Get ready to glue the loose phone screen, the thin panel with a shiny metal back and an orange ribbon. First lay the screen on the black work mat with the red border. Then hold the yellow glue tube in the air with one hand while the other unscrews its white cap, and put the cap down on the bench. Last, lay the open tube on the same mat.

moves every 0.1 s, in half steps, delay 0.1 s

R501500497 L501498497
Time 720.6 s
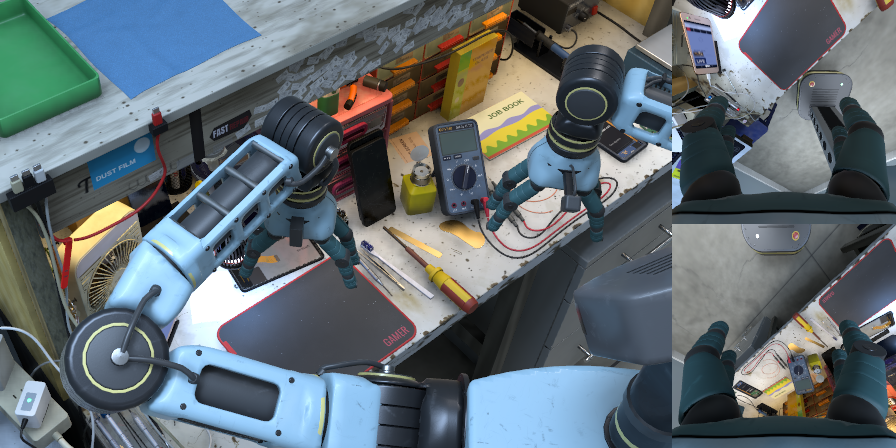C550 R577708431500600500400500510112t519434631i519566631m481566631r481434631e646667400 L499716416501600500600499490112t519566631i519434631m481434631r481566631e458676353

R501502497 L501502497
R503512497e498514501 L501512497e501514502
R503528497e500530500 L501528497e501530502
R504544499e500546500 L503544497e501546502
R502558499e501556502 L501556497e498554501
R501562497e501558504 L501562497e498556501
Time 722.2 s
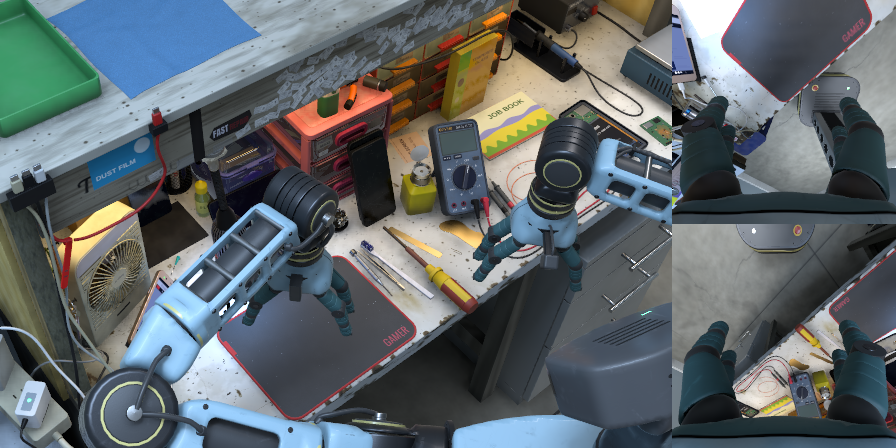C550 R578736431500600500400500510112t519434631i519566631m481566631r481434631e647694400 L499744416501600500600499490112t519566631i519434631m481434631r481566631e458703353

R501528497e495538498 L501528497e503536501
hold
hold
hold
R502502499
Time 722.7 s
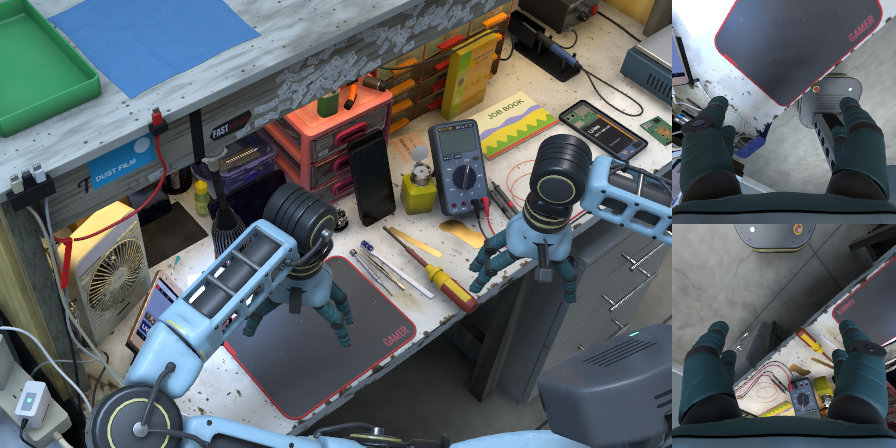C550 R577742431500600500400500510112t519434631i519566631m481566631r481434631e646701400 L499750416501600500600499490112t519566631i519434631m481434631r481566631e458709353

L502500499
hold
L503502503500504500500t500490500i500510500m500510500r500490500
L507508512500512500500t500488500i500512500m500512500r500488500
L512518527500524500500t500489500i500511500m500511500r500489500
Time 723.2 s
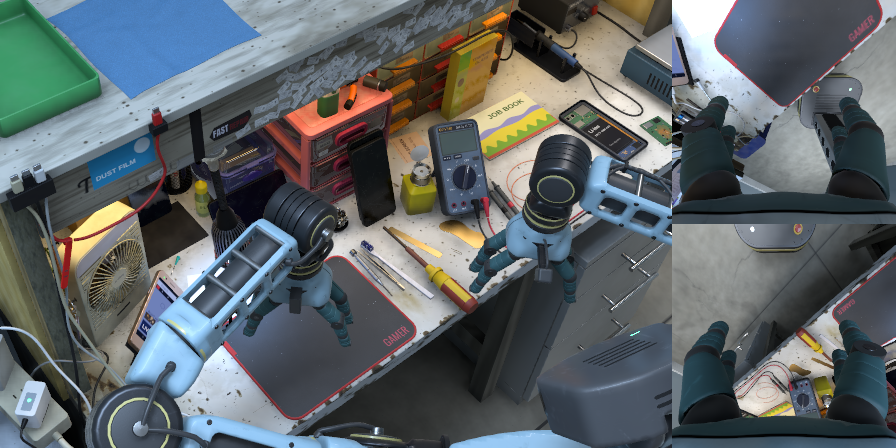C550 R577742431500600500400500510112t519434631i519566631m481566631r481434631e646701400 L499750416501600500599499490112t519564631i519435631m481435631r481565631e458709353

L519532551500540500500t500493501i500512502m500512502r500488502
L526544569500556500500t500499500i500501500m500501500r500499500
L532554586502568499500t500491501i500514501m500514501r500486501
L537558593502574499500t500501499i500498499m500498499r500502499
L538560595504578499500t500491500i500514500m500514500r500486500
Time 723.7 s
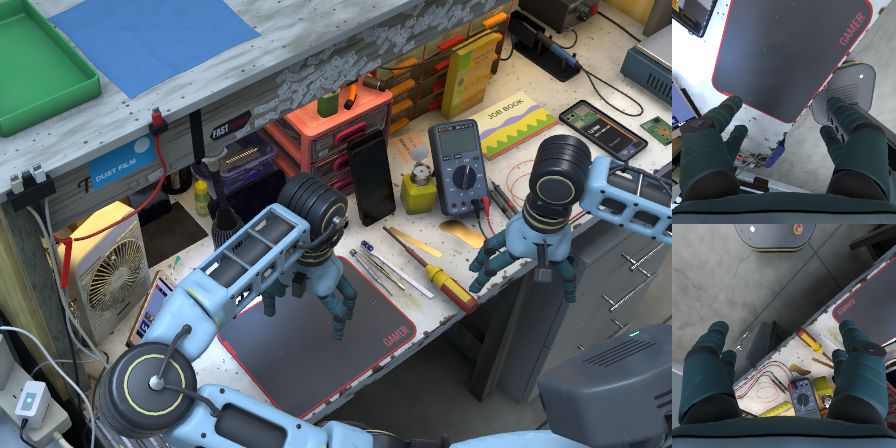C550 R577742431500600500400500510112t519434631i519566631m481566631r481434631e646701400 L503757427500600499592499460086t519552632i519449632m481449632r481551632e461705364

L534560596504576499500t500504499i500494499m500494499r500506499
L523558596504568499500
L507554598504554499500
L485548602504538499500r500505499
L463542601504522499500
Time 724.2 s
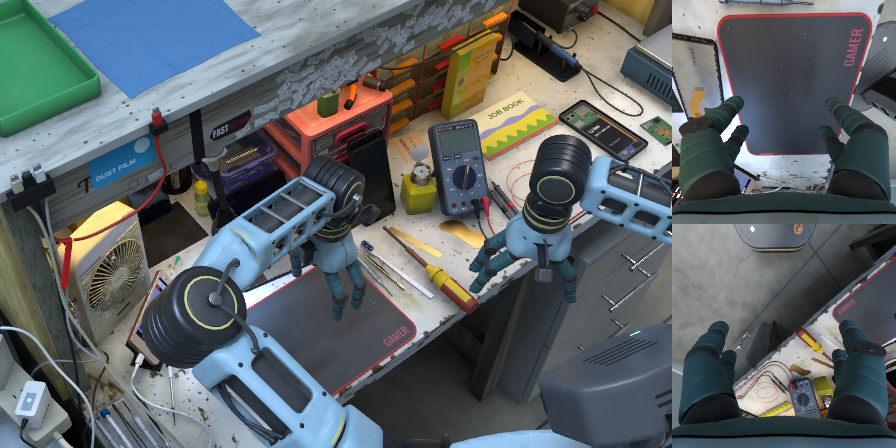C550 R578742431500600500400500510112t519434631i519566631m481566631r481434631e646701400 L509770449500600499559499420087t519552631i519449632m481449632r481551632e472700384

L450538600
L443532592
L443526583
L449520568
L461514549
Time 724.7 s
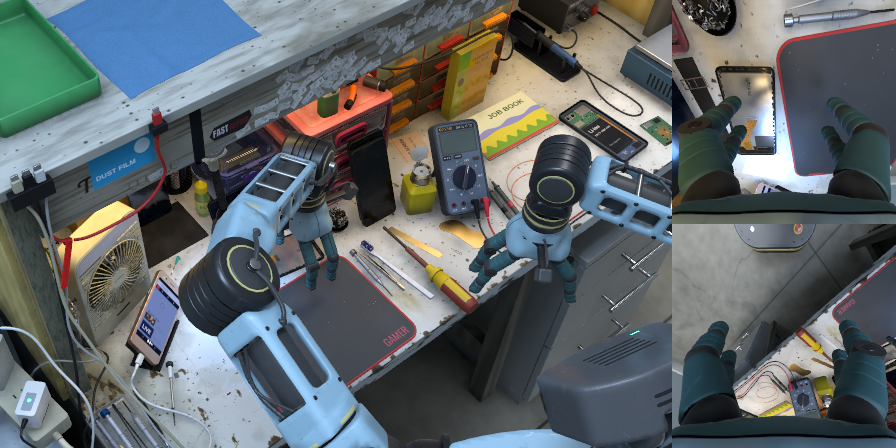C550 R577742431500600500400500510112t519434631i519566631m481566631r481434631e646701400 L499779470501600499551499414089t519553631i519447632m481447632r481553631e480706398

L473508531
hold
hold
hold
hold
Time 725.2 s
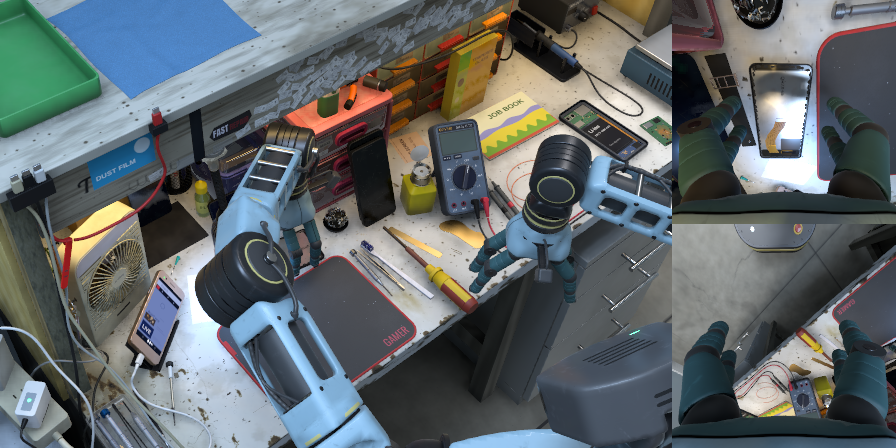C550 R577742431500600500400500510112t519434631i519566631m481566631r481434631e646701400 L494781477501600500551500414089t519553631i519447632m481447632r481553631e483709402

hold
hold
L501496497
hold
hold
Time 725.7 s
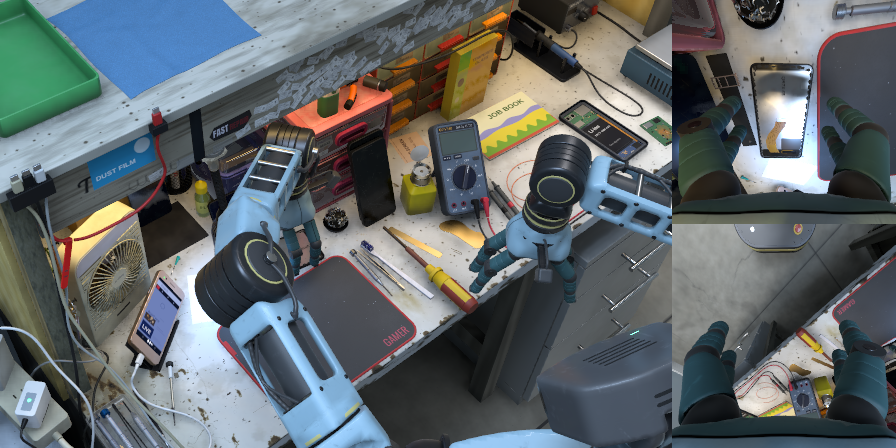C550 R577742431500600500400500510112t519434631i519566631m481566631r481434631e646701400 L494781477500600500551500414089t519553631i519447632m481447632r481553631e483709402

hold
L496502495i500501500m500501500r500499500
L488508492501502502500t500496501i500505501m500505501r500494501
L481516488t500499500i500499500m500499500r500499500
L475522486i500500499m500500499
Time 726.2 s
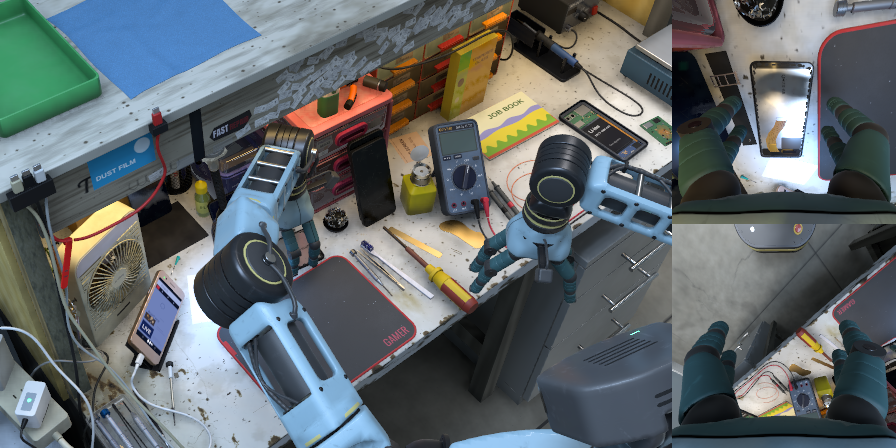C550 R578742431500600500400500510112t519434631i519566631m481566631r481434631e646701400 L492782476500600501551500414086t519551632i519449632m481449632r481551632e482709401

L478524487498502501500
L483524489t500501500
L493518494
L499512496
L501506497
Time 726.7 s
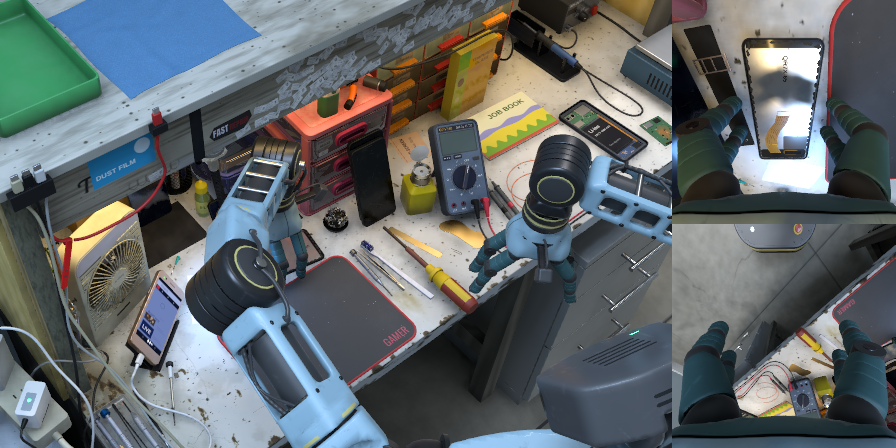C550 R577742431500600500400500510112t519434631i519566631m481566631r481434631e646701400 L488786475500600500550500413087t519552631i519448631m481448631r481552631e480711401

hold
hold
Lt500496500i500506500m500506500r500496500
hold
Lt500495500i500506500m500506500r500495500
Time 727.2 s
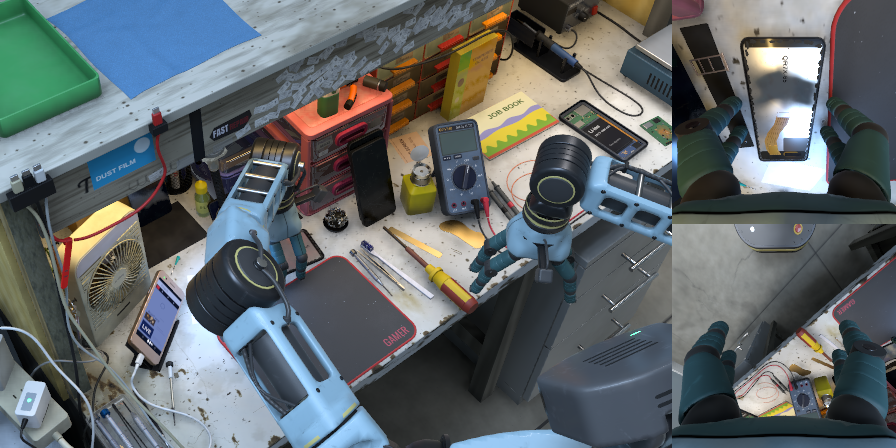C550 R578742431500600500400500510112t519434631i519566631m481566631r481434631e646701400 L488787475500600499550499413086t519552631i519449631m481449631r481552631e480712401

Lt500495500i500506500m500506500r500495500
Lt500495500i500506500m500506500r500495500
Lt500494500i500506500m500506500r500495500
Lt500494500i500506500m500506500r500495500
Lt500493500i500506500m500506500r500495500
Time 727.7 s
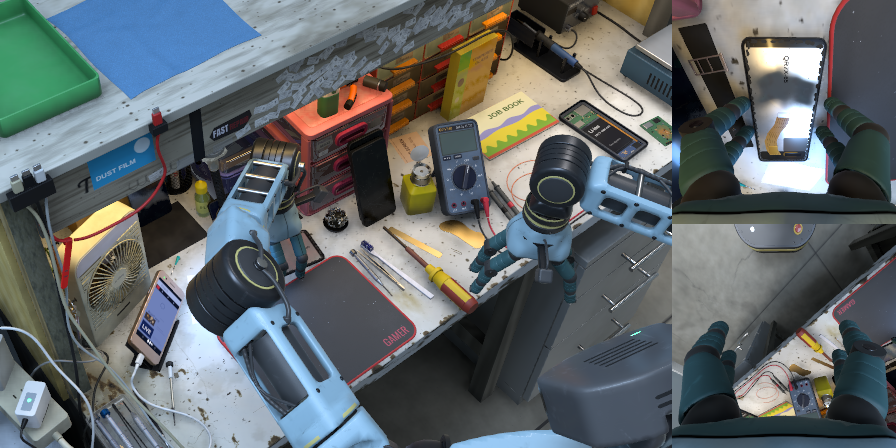C550 R578742431500600500400500510112t519434631i519566631m481566631r481434631e646701400 L488787474500600499550499413075t519549631i519458631m481457631r481546631e480712401

Lt500493501i500506500m500506500r500495500
Lt500493501i500501500m500501500r500499500
Lt500493501
Li500499500r500501500
hold
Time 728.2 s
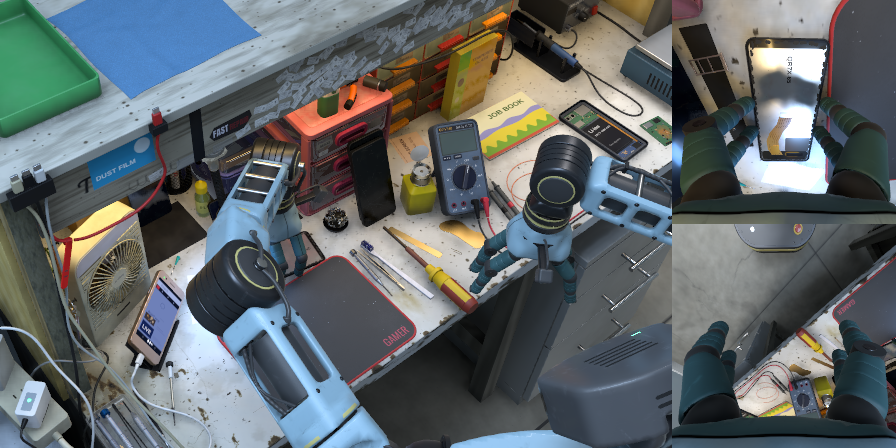C550 R578742431500600500400500510112t519434631i519566631m481566631r481434631e646701400 L488787474500600499550499413066t519544631i519462631m481461631r481542631e480712401

Lt500495500
hold
Lt500499500
Lt500495500i500510500m500510500r500490500
hold
